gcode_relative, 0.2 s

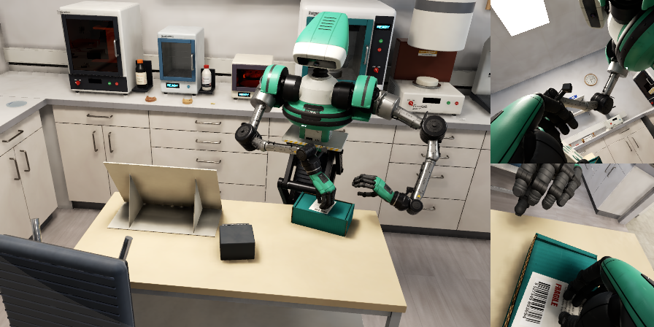R 400 144 931, -11 -8 -99, 34 93 -11, 14, tips 15 33 124, 21 63 126, 4 61 125, -13 62 122, -28 63 109. L 299 261 975, -12 -91 -40, -7 41 -91, 42, tips 15 -18 124, 21 -75 125, 4 -76 125, -13 -76 121, -27 -78 109. Base. Camera 1871 378 1818, -83 -32 -45, -37 93 3

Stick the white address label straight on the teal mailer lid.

T1 G91 G1 X0.0 Y0.0 Z0.0 A0.0 B0.0 C0.0 S25.6
T1 M100 (index) -0.8 -1.3 -1.1
T2 G91 G1 X0.0 Y0.0 Z0.0 A0.0 B0.0 C0.0 S42.5
